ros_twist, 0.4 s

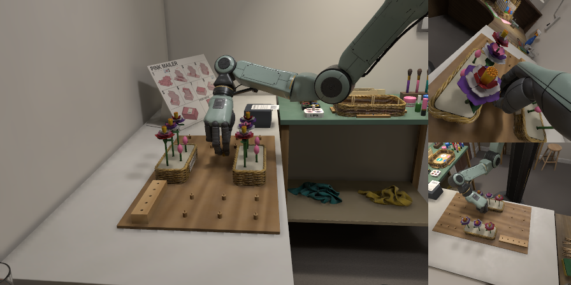R 559 262 844, 0 0 -100, -45 89 0, 4, tips 20 44 148, 31 67 150, 8 68 150, -14 50 71. Base. Camera -197 1060 1261, 67 -66 -34, -72 -70 -4

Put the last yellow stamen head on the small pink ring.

twist: {linear: {x: 0.013, y: 0.007, z: 0.080}, angular: {x: 0.00, y: 0.00, z: -0.67}}
gripper: {position: 0.000}
thumb: {thumb_x: 0.001, thumb_y: 0.003, thumb_z: 0.000}
index: {index_x: -0.001, index_y: -0.003, index_z: -0.001}
middle: {middle_x: -0.002, middle_y: -0.004, middle_z: 0.001}
ring: {ring_x: 0.000, ring_y: 0.001, ring_z: -0.003}
cmd_vel: {linear: {x: 0.000, y: 0.000}, angular: {z: 0.000}}
